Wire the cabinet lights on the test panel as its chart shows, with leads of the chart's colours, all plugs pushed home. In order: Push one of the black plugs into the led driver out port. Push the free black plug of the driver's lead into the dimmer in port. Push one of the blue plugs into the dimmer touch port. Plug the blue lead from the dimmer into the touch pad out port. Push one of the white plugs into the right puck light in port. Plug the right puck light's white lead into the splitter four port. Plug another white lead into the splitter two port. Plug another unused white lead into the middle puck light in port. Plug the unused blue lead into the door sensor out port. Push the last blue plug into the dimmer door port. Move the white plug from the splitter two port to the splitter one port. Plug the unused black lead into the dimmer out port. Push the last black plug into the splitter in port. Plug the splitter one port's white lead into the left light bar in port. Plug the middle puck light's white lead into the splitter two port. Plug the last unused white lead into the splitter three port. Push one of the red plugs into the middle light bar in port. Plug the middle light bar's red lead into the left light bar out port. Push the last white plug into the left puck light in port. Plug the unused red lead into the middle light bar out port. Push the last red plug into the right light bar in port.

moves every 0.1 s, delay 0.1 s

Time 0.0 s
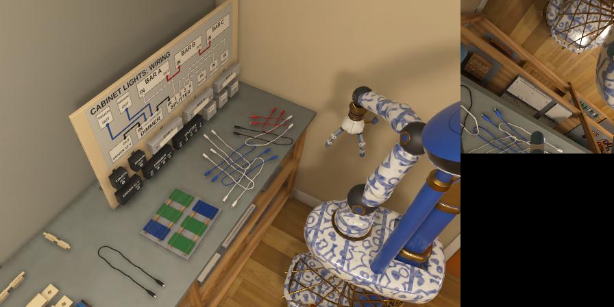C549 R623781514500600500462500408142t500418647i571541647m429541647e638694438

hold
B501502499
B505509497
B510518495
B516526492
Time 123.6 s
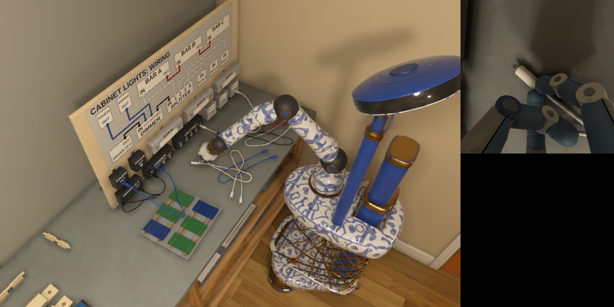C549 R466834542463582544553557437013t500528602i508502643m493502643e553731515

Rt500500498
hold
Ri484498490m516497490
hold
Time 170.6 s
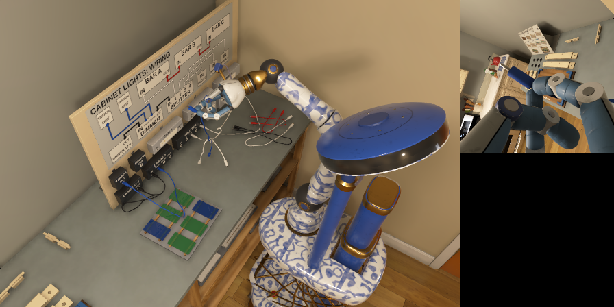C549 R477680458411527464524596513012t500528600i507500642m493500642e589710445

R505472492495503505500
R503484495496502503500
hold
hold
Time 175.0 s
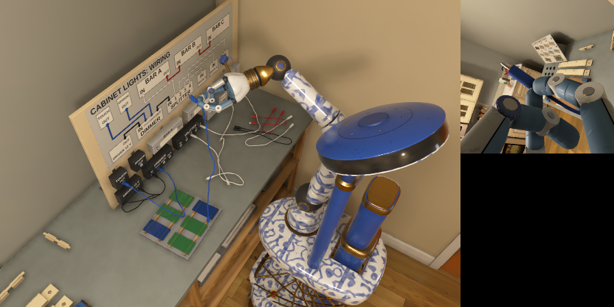C549 R478672456408521466520598507012t500528600i507500642m493500642e590710445

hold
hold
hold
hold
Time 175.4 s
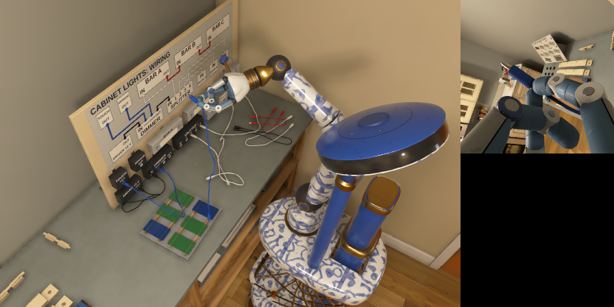C549 R478672456408521466520598507012t500528600i507500642m493500642e590710445

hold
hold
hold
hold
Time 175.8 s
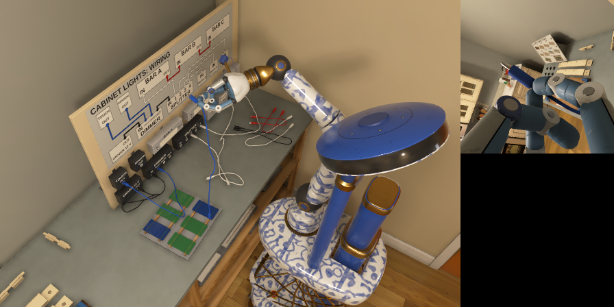C549 R478672456408521466520598507012t500528600i507500642m493500642e590710445

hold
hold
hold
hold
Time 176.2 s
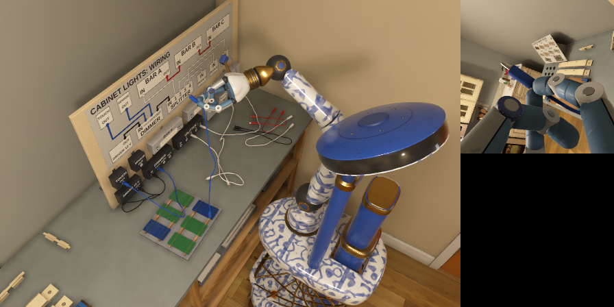C549 R478672456408521466520598507012t500528600i507500642m493500642e590710445

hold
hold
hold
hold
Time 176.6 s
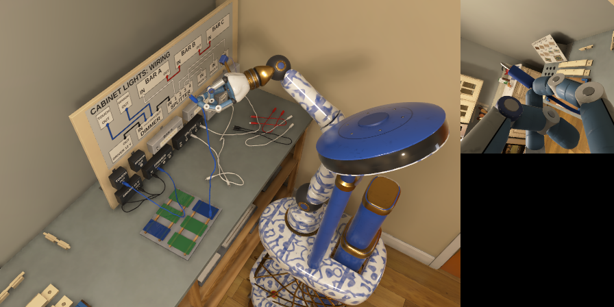C549 R478672456408521466520598507012t500528600i507500642m493500642e590710445

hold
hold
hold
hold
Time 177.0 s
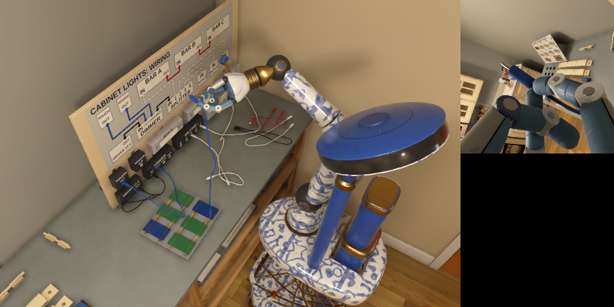C549 R478672456408521466520598507012t500528600i507500642m493500642e590710445

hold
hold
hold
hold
